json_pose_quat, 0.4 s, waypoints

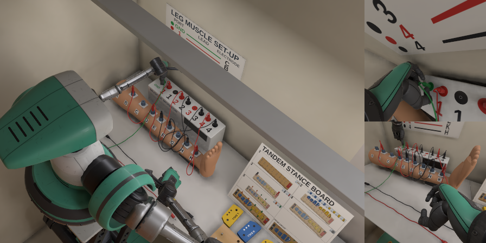R 276 -79 937, -7 50 -86, 99 13 0, 11, tips 17 28 106, 17 66 108, 7 43 74, -10 40 66, -22 39 59. L 634 284 969, 0 0 -100, -73 -68 0, 11, tips 17 -28 106, 17 -66 108, 6 -44 74, -10 -40 66, -22 -39 60. Base. Camera -264 -632 2420, 44 38 -81, 71 -70 6
{"right": {"position": [0.276, -0.079, 0.937], "rotation": [0.199, -0.636, -0.726, -0.171], "gripper": 0.011, "thumb": [0.017, 0.028, 0.106], "index": [0.017, 0.066, 0.108], "middle": [0.007, 0.043, 0.074], "ring": [-0.010, 0.040, 0.066], "little": [-0.022, 0.039, 0.059]}, "left": {"position": [0.634, 0.284, 0.969], "rotation": [0.001, 0.916, -0.400, 0.001], "gripper": 0.011, "thumb": [0.017, -0.028, 0.106], "index": [0.017, -0.066, 0.108], "middle": [0.006, -0.044, 0.074], "ring": [-0.010, -0.040, 0.066], "little": [-0.022, -0.039, 0.060]}, "base": [0.000, 0.000, 0.000]}

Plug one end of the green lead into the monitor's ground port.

{"right": {"rotation": [0.199, -0.635, -0.726, -0.173], "index": [0.017, 0.065, 0.108], "middle": [0.007, 0.043, 0.073]}, "left": {"position": [0.633, 0.285, 0.964], "rotation": [0.001, 0.916, -0.401, 0.001], "gripper": 0.005, "thumb": [0.017, -0.032, 0.106], "index": [0.018, -0.060, 0.108], "little": [-0.021, -0.039, 0.059]}}
